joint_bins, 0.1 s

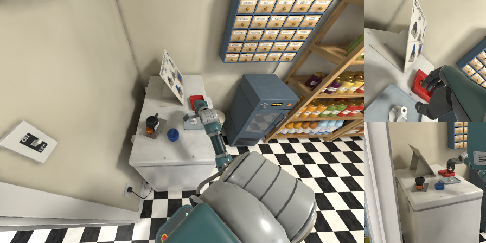R joints -6 16 30 113 6 -54 10, 475 -472 94, 34 -25 -91, 78 -47 42, 34, tips 15 22 125, 21 71 125, 4 71 125, -13 72 122, -28 74 109. Torso joints 784. Base. Head -40 50. Camera 110 -54 651, 49 -41 -77, -64 -77 0

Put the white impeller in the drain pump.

125 127 128 132 129 126 128 90 128 128 128 128 128 128 128 128 128 128 128 128 128 128 128 128 128 128 128 128 128
